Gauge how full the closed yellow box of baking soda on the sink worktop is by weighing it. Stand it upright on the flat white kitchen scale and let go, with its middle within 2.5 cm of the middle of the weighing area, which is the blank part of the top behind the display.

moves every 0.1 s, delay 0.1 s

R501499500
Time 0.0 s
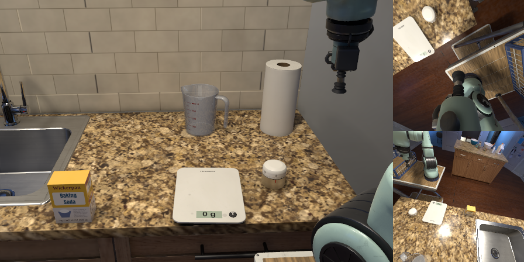C529 R561558404507600505597494477040e572482312

R496500500501498499500
R489502501502496496500
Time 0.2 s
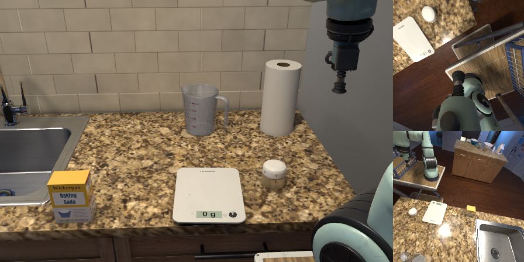C529 R561558404507600505597494478040e572482312

R475506503502494495500
R460510504503491494500
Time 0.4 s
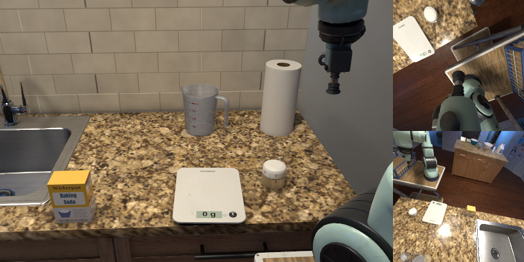C529 R557559405511599507598491481040e572482313

R451512506505489494500
R448513506506489494500
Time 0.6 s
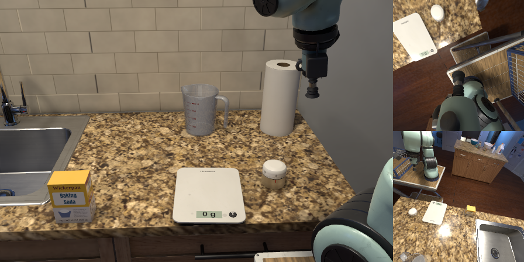C529 R547561406515598511598486489040e570481316

R449513506507489495500
R449512505508489496500
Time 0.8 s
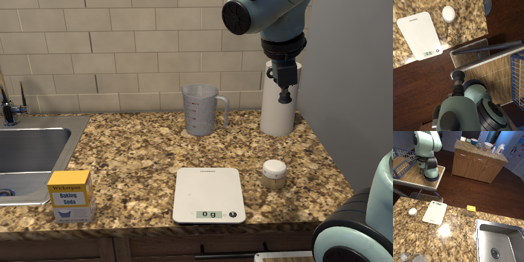C529 R535565407519597517598482496040e566480320

R449513505509489496500
R449513506509489496500
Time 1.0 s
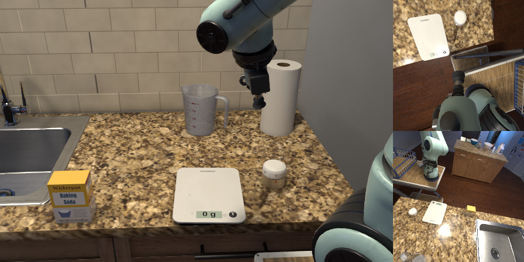C529 R523567409520595525598478503040e562479325

R450513506509489496500
R450514506508488497500
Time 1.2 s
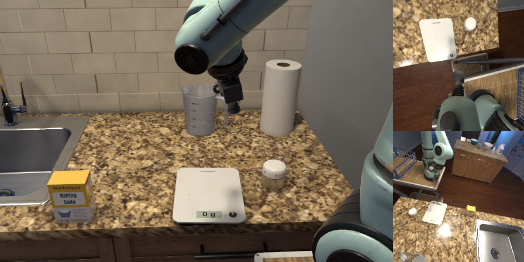C529 R515570410521593531597475508040e557478330

R450514506507488498500
R450514506507489498500
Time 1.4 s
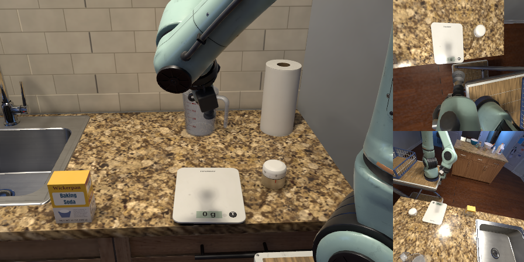C529 R501574411520589540594471517040e550478335

R450514506503489499500
R450514506498489501500
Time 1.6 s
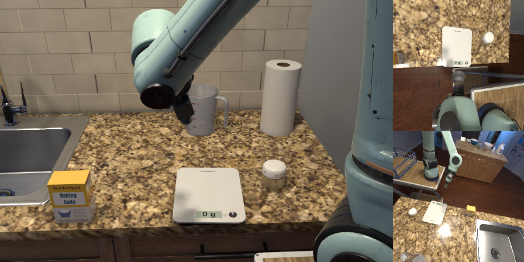C529 R489577413519587545592468523040e542478340

R450515506494489502500
R451516506492489502500e468511528
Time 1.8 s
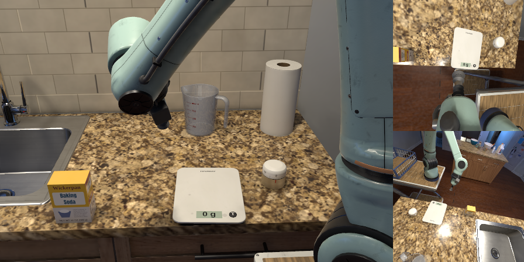C529 R481580414515588545590469530040e535480346

R451516506490489502500
R451516506489490502500
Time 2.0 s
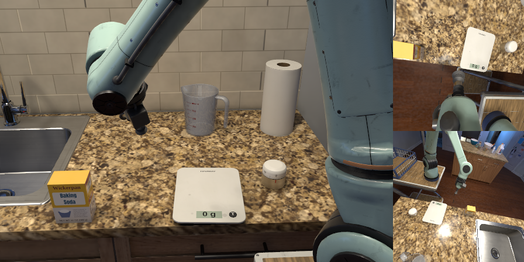C529 R467585416510592539587473541040e527482352

R451518505489489501500
R452519505489489501500
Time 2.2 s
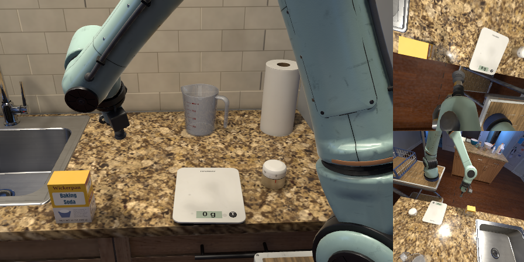C529 R455588417506595531584478550040e520486358

R453521505489489501500
R454523505488489501500
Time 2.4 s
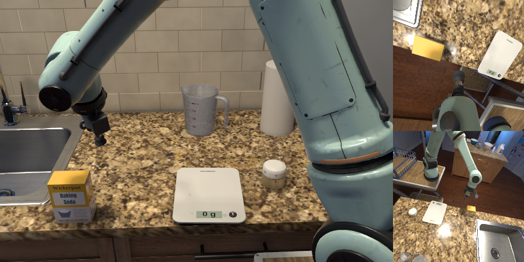C529 R444593418504597523579483559040e513491365

R459524505488489501500
R467525504490489501500
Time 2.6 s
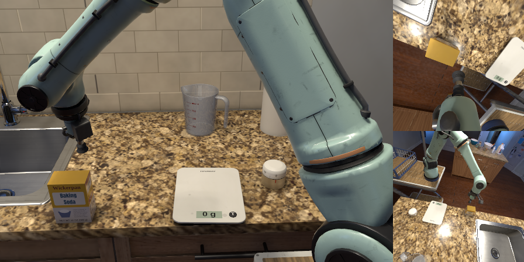C529 R434599420502599514574489567040e506497373

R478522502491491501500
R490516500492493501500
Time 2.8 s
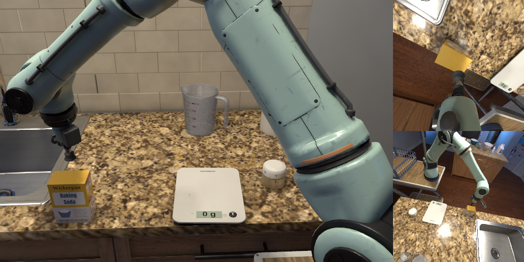C529 R427605421501600507568494573040e501504380

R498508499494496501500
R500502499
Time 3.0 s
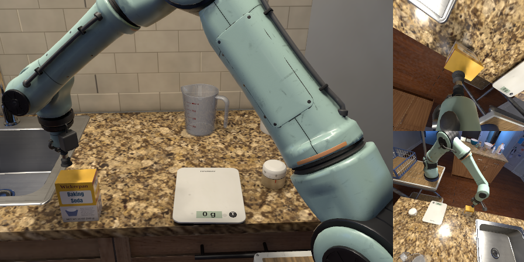C529 R425608421500600501565499576040e499508385

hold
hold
